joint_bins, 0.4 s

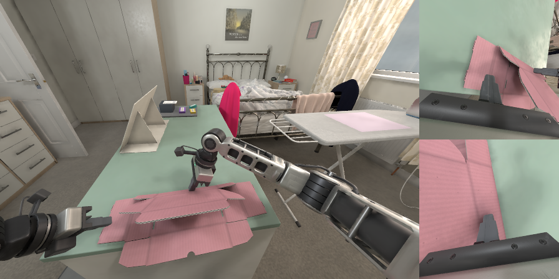R joints 60 19 -62 87 71 -86 -35, 468 3 47, -1 37 -93, 100 5 2, 0. L joints 40 89 -64 134 64 -34 63, 375 245 58, 50 -41 -76, 5 -86 50, 0. Torso joints 365. Base. Head -8 32. Camera 127 -13 460, 84 -12 -53, -14 -99 0

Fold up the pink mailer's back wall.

136 117 115 121 117 114 137 0 128 128 128 128 129 127 128 2 128 128 128 128 128 128
